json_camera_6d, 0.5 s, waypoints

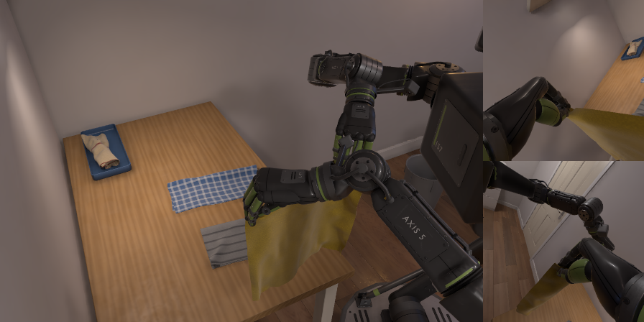R 246 18 836, -6 95 30, -25 28 -93, 0, tips 14 39 125, 19 52 126, 4 51 125, -13 47 121, -28 49 110. L 25 92 746, -43 66 61, 88 45 14, 0, tips 15 -40 123, 20 -48 125, 5 -43 124, -12 -47 122, -28 -49 109. Base. Camera 1672, -4 -80 -60
{"right": {"position": [0.246, 0.018, 0.836], "rotation": [0.966, 0.131, -0.223, -0.252, 0.278, -0.927], "gripper": 0.000, "thumb": [0.014, 0.039, 0.125], "index": [0.019, 0.052, 0.126], "middle": [0.004, 0.051, 0.125], "ring": [-0.013, 0.047, 0.121], "little": [-0.028, 0.049, 0.110]}, "left": {"position": [0.025, 0.092, 0.746], "rotation": [0.183, -0.600, 0.779, 0.884, 0.448, 0.138], "gripper": 0.000, "thumb": [0.015, -0.040, 0.123], "index": [0.020, -0.048, 0.125], "middle": [0.005, -0.043, 0.124], "ring": [-0.012, -0.047, 0.122], "little": [-0.028, -0.049, 0.109]}, "base": [0.000, 0.000, 0.000]}

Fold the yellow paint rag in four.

{"right": {"position": [0.244, 0.016, 0.839], "rotation": [0.965, 0.133, -0.226, -0.254, 0.274, -0.927], "gripper": 0.000, "thumb": [0.017, 0.060, 0.117], "index": [0.020, 0.039, 0.121], "middle": [0.005, 0.046, 0.123], "ring": [-0.013, 0.047, 0.121], "little": [-0.028, 0.050, 0.110]}, "left": {"position": [0.023, 0.089, 0.750], "rotation": [0.187, -0.597, 0.780, 0.884, 0.449, 0.131], "gripper": 0.000, "thumb": [0.016, -0.050, 0.118], "index": [0.020, -0.039, 0.122], "middle": [0.005, -0.042, 0.123], "ring": [-0.012, -0.047, 0.122], "little": [-0.028, -0.049, 0.109]}, "base": [-0.004, 0.012, -0.012]}
